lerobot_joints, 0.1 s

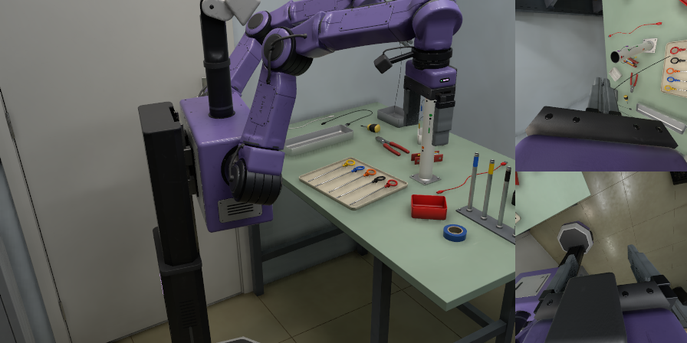R joints 161 -17 -64 83 71 -129 -11, 357 -450 477, 0 0 -100, 0 -100 0, 94. L joints 139 23 72 74 62 96 -75, 633 133 485, 72 14 -68, -69 13 -71, 2. Torso joints 704. Base. Camera -170 -1299 882, 20 87 -45, 96 -26 -6
{"right_j1.pos": 161.3, "right_j2.pos": -17.1, "right_j3.pos": -64.5, "right_j4.pos": 83.0, "right_j5.pos": 71.2, "right_j6.pos": -129.1, "right_j7.pos": -10.8, "right_grip.pos": 100, "left_j1.pos": 138.6, "left_j2.pos": 22.8, "left_j3.pos": 71.9, "left_j4.pos": 74.0, "left_j5.pos": 62.4, "left_j6.pos": 96.1, "left_j7.pos": -75.4, "left_grip.pos": 3, "t1.pos": 703.9, "forward.pos": 0.0, "left.pos": 0.0, "turn_left.pos": 0.0}

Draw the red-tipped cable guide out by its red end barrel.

{"right_j1.pos": 161.3, "right_j2.pos": -17.1, "right_j3.pos": -64.4, "right_j4.pos": 83.0, "right_j5.pos": 71.3, "right_j6.pos": -129.2, "right_j7.pos": -10.7, "right_grip.pos": 100, "left_j1.pos": 138.8, "left_j2.pos": 32.4, "left_j3.pos": 71.2, "left_j4.pos": 80.2, "left_j5.pos": 59.9, "left_j6.pos": 96.7, "left_j7.pos": -60.5, "left_grip.pos": 0, "t1.pos": 703.8, "forward.pos": 0.0, "left.pos": 0.0, "turn_left.pos": 0.0}
